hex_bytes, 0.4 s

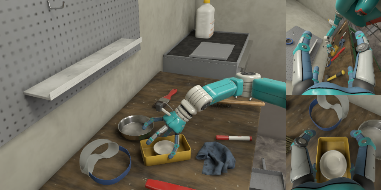R 21 585 751, -70 70 -12, 37 51 78, 124, tips 0 -62 123, 61 0 123, 0 75 118, -76 0 118. L 286 407 183, 8 7 99, 97 24 -10, 126, tips 0 73 123, 73 0 123, 0 -73 123, -73 0 123. Camera 658, -2 47 88, 100 4 0

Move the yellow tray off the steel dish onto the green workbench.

7FF8097FA8008008001A08006E37A693D80079B80096685D6A680085E800800800800800800000800800800800800800800800800800800800
